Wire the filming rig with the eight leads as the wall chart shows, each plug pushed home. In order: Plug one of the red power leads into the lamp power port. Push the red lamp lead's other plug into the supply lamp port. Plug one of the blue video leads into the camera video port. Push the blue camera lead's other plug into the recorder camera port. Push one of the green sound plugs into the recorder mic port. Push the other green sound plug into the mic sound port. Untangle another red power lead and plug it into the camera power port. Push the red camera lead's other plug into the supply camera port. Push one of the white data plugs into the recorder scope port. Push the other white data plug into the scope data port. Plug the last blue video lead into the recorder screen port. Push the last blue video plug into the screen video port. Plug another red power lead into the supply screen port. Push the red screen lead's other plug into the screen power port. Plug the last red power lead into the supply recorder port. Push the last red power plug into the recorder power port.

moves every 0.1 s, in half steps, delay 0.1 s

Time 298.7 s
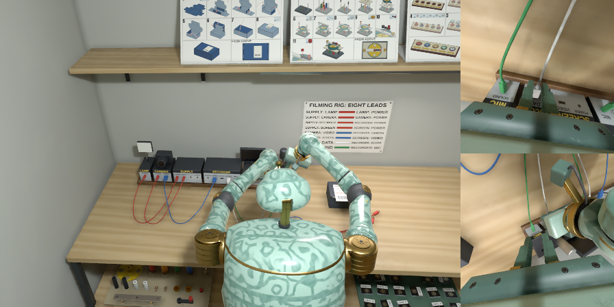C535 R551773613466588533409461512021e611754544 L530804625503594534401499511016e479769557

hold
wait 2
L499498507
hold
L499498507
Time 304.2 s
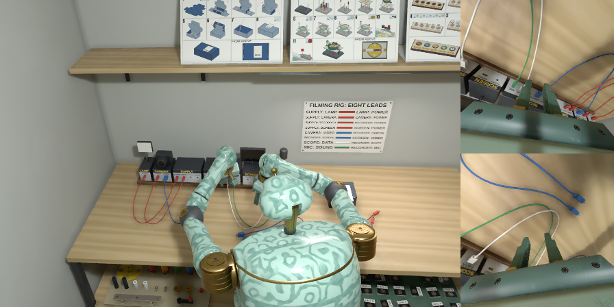C535 R512788578475597504448490415030e593762559 L475781599491594534403499476023e450761527

B493484551
B494488537
B497493522
hold
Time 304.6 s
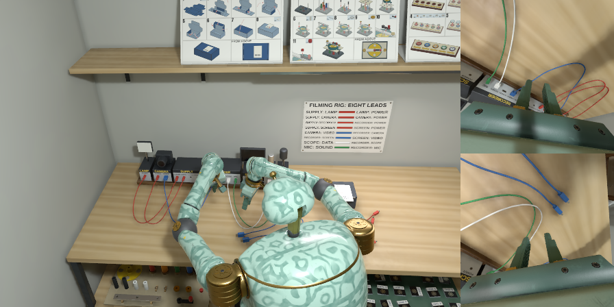C535 R500788571475597500459490409030e582762564 L461781588486594533407499463023e445761511

hold
hold
hold
R497508486503492496500
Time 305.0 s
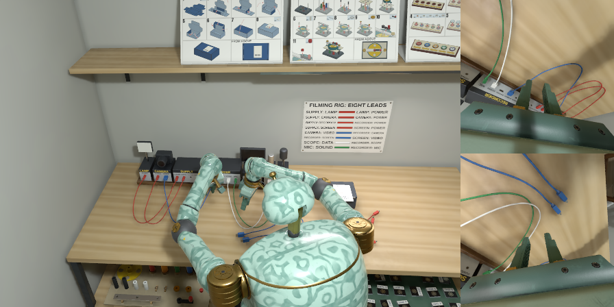C535 R499788571475597500460490409030e580762565 L460781587486594532407499462023e444761509

R492516468504480491500
R486514440505460484500
R482508419506446477500
R481506410505438472500
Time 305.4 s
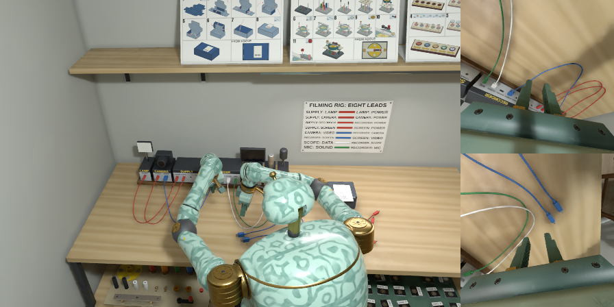C535 R497791563483599499479495402030e577762564 L460781587486594532407499462023e444761509

R482512416505440470500
R489542438504454478500e447512478
R495570462504472486500e469550480
R499568480502486495500
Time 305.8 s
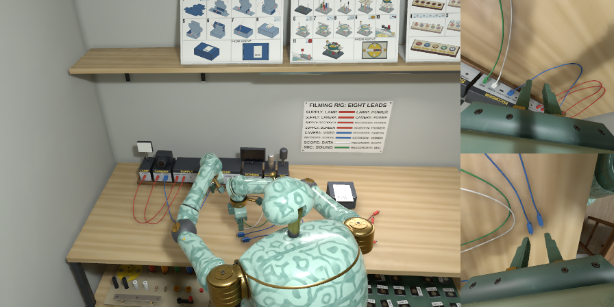C535 R494797547502600500516500401030e564758560 L460781587486594532407499462023e444761509

R501542493
R501518497500500500500
hold
hold
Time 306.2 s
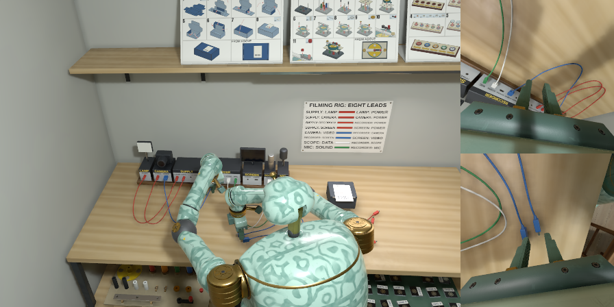C535 R494806546503600501520500402030e563766558 L460781587486594532407499462023e444761509

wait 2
R503508496
R503520496
R504536495
R504544495
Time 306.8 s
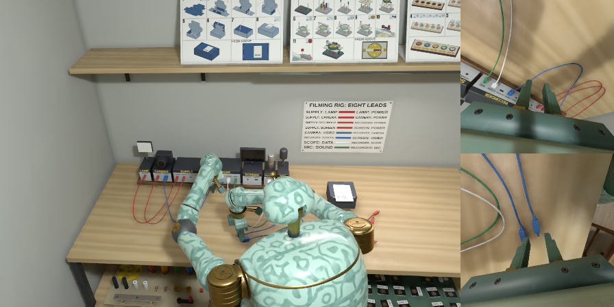C535 R494808545503600501520500402030e563768558 L460781587486594532407499462023e444761509

R504538495
R504524498
R502510499502500499500
hold
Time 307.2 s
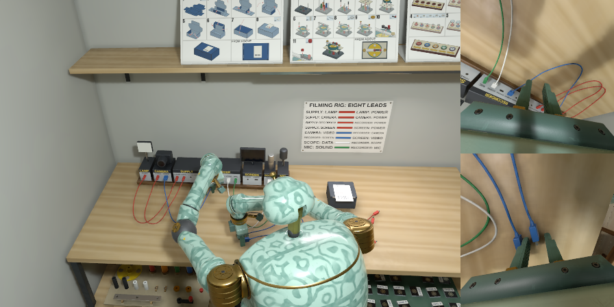C535 R495815545503600501520500402030e564773557 L460781587486594532407499462023e444761509

R502506499502500499470
L500500500
hold
hold
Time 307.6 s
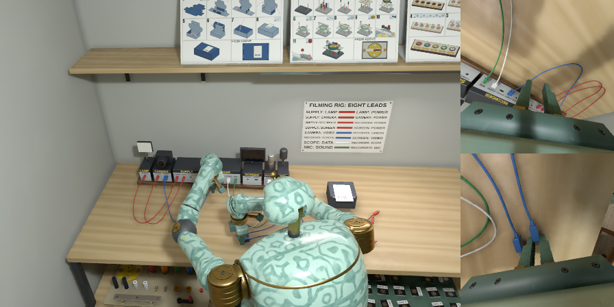C535 R495815545503600501520500402011e564773557 L460781587486594533407499462023e444761509

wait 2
R499488503500502500500e498498501 L500500496495494496527
R498464505499504503500 L502502492490486490500
R498420508495512512500 L505504488484476479500
R499382512492522523500 L508504482480470472500
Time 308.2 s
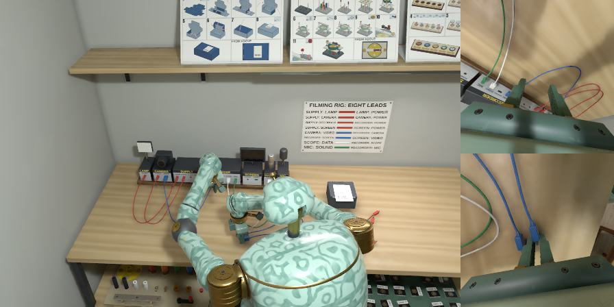C535 R495812545502600501518500402011e564772558 L460782587488595529409501458050e445760510

R501366515490530532500e542440527 L508504482480470472500
R501364520489534538500e548454522 L508504485484474475500
R501364522489538542500e552460520 L507504487488478477500
R502362524492542545500e550460516 L505502488489480479500
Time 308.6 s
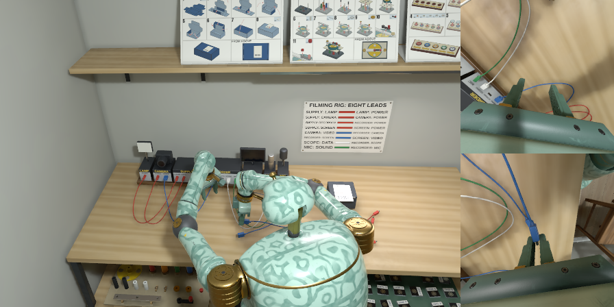C535 R495786549481598496499496400011e572760563 L462783584502599515421511439050e446756511

R504362525492542545500e546462514 L506502490490482478500
R506360524492540545500e541460510 L507500492493482479500
R506360524491538543500e535460506 L505502493493482479500
R508360523491538543500e531458504 L504500491493484479500
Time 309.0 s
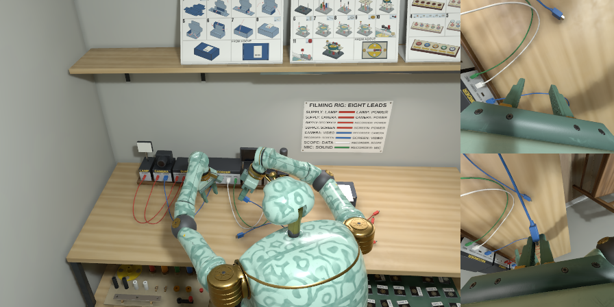C535 R496757554450587500473485405011e582751566 L463784582516598510433518428050e444756510

R511360521490536541500e528456501 L504500491496484480500
R513358520489534542500e524452498 L505500493497484481500
R513358520488534541500e518448495 L505500493497486481500
R515360519488534541500e512450493 L505500493497486481500
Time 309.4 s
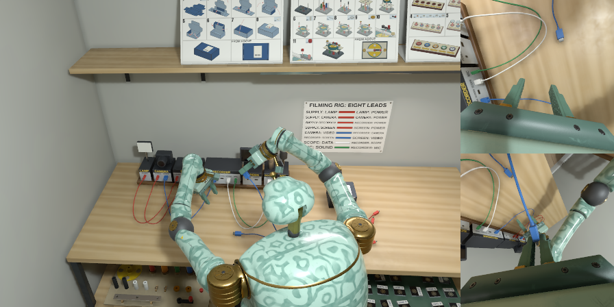C535 R498727559428568510457467416011e587741566 L464784580530595509446524420050e442757508

R517358518488532541500e509450491 L503500494499486480500
R517358518486532542500e505450488 L505500493500488479500
R520358521486534542500e503446485 L506498494500486479500
R520360521488534541500 L504500495500486479500
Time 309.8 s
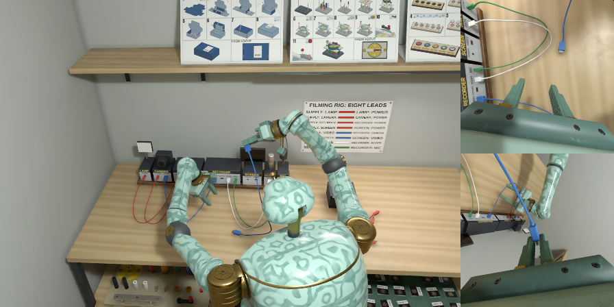C535 R502697563415547523451445432011e589729564 L465784579542590512458530414050e439761506

R522358524487534543500 L503500494502486478500
R522358524487534543500 L503500494502486478500
R522372524487532539500 L504498495503488480500
R520390521488528533500 L504498495502488483500
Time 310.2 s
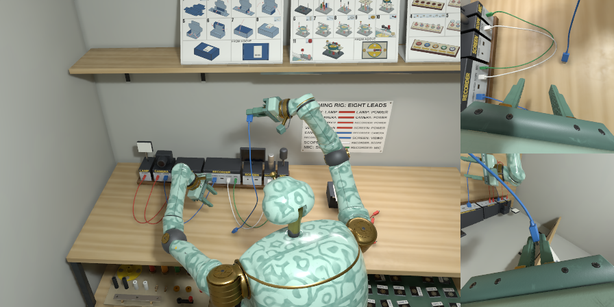C535 R506668568412525540456425451011e589716559 L466784578554583517473537411050e435766502

R516422517493522524500 L503498496502492487500
R510450510495514516500 L501500497502496492500
R505478504 L502500499502498495500
R501494502
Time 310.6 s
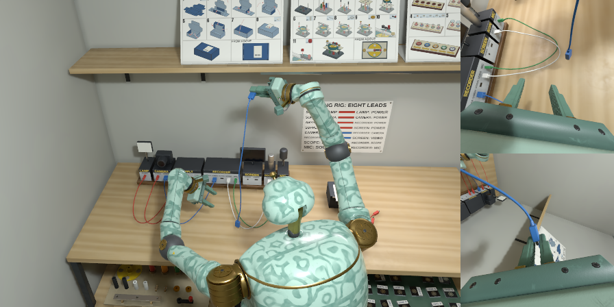C535 R510650571415513552464415463011e588707554 L466784578560577522482540410050e433770499

R500498500501502502500
hold
hold
hold
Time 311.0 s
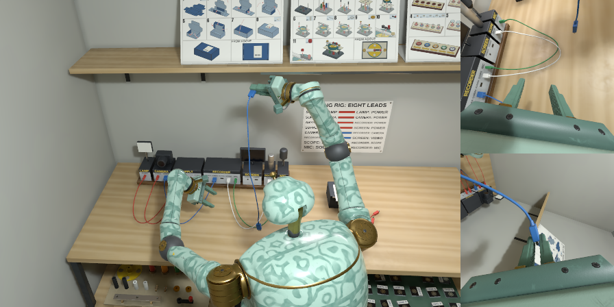C535 R510649571416512553465414463011e588707554 L467785578561576523483541410050e433770499

hold
hold
hold
hold
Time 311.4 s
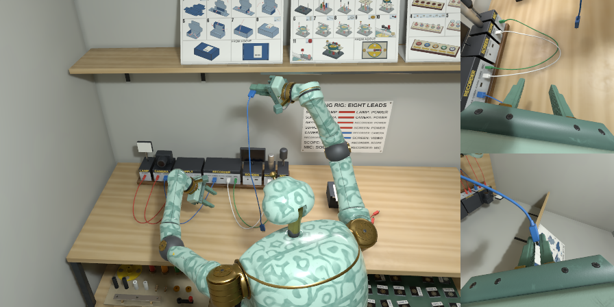C535 R510650572416512553465414463011e588707554 L467785578561576523483541410050e433770499

hold
hold
hold
hold
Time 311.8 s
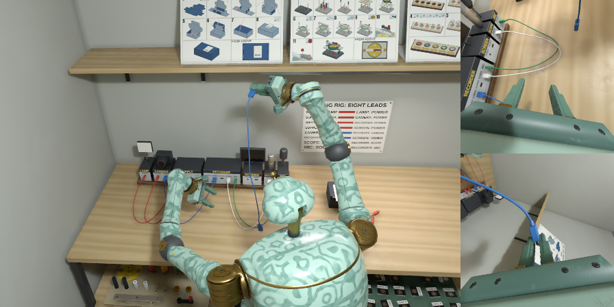C535 R510650572416512553465414463011e588707554 L467784578561576523483541410050e433770499

hold
hold
hold
hold
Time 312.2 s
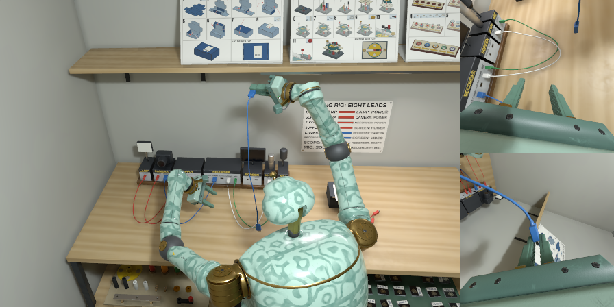C535 R510650572416512553465414463011e588707554 L467785578561576523483541410050e433770499

hold
hold
B501501497
B502504486
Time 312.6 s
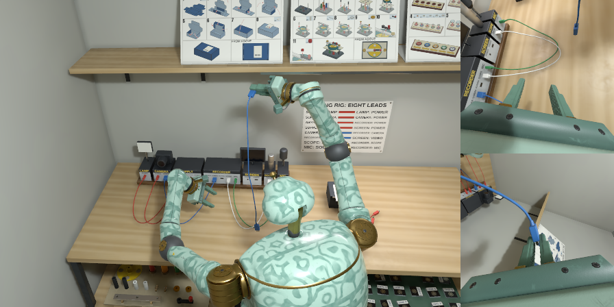C535 R510650572416512553465414463011e588707554 L467785578561576523483541410050e433770499

B505508469
B507512453
B509515442
B511517434
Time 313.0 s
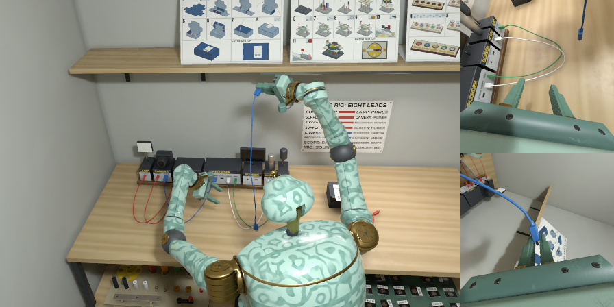C535 R517650575421512560462414466011e594707551 L475784585562576518475541412050e435770509

B512518429
B511518430
B511517435
B509514445
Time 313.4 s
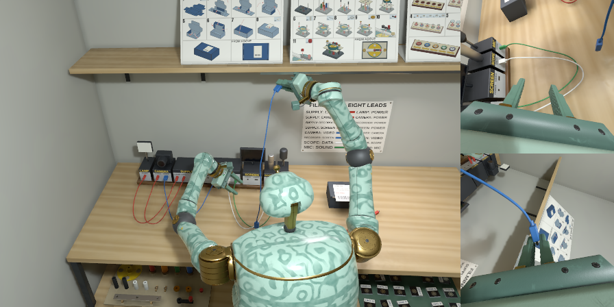C535 R537650581434512574456414475011e607707542 L497785599565576505458541419050e443770532

L499498498 B507511457
B504507473
hold
hold
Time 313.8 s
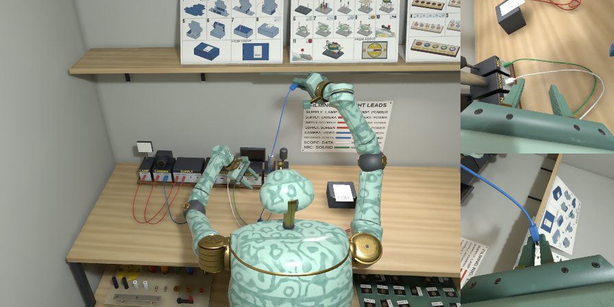C535 R550650583444512582453414480011e614707535 L513785605565576496448541425050e450770546

hold
hold
hold
hold
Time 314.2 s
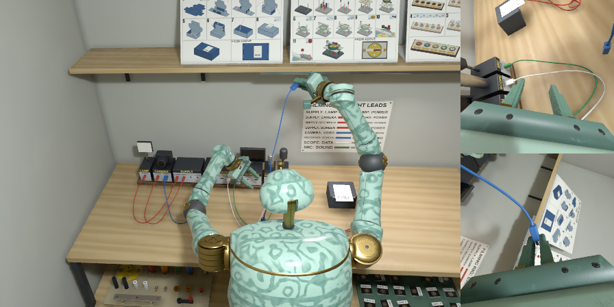C535 R550650582444512582453414481011e614707535 L513784605565576496448541425050e450770546

hold
hold
hold
hold
